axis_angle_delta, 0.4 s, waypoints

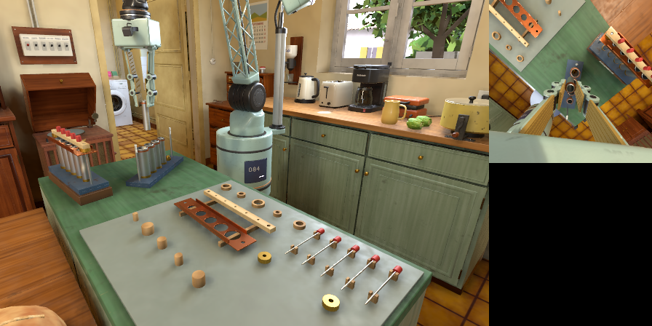R 282 -509 293, 2 -1 -100, -59 -81 0, 27. Base. Camera 1318 -637 426, -85 41 -34, 44 90 0

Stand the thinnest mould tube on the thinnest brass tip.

position: -10.2 6.2 1.6; rotation: 0.43 0.76 -0.48 1.5; gripper: 1.9
base: 0.0 0.0 0.0
